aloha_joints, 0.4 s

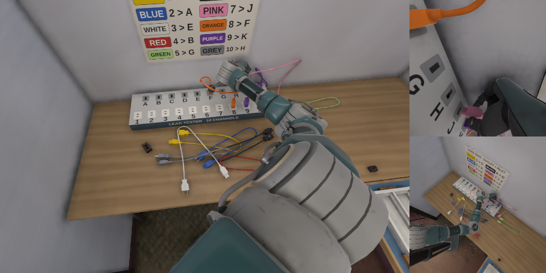R joints 14 52 -9 70 -2 -70 26, 449 -672 88, -42 -56 -72, 79 -61 2, 8, tips 15 29 124, 17 60 126, 7 45 62, -11 44 56, -22 42 51. Torso joints 785. Base. Head -45 57. Camera 102 -55 692, 38 -38 -84, -71 -71 0
[0.241, 0.911, -0.165, 1.217, -0.043, -1.218, 0.455, 0.09, 0.015, 0.029, 0.124, 0.017, 0.060, 0.126, 0.007, 0.045, 0.062, -0.011, 0.044, 0.056, -0.022, 0.042, 0.051, 0.785, 0.000, 0.000, 0.000, -0.783, 1.001]

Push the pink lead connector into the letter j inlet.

[0.231, 0.916, -0.160, 1.228, -0.039, -1.222, 0.457, 0.00, 0.016, 0.044, 0.120, 0.019, 0.044, 0.120, 0.007, 0.045, 0.062, -0.011, 0.044, 0.055, -0.022, 0.042, 0.050, 0.785, 0.000, 0.000, 0.000, -0.782, 1.001]
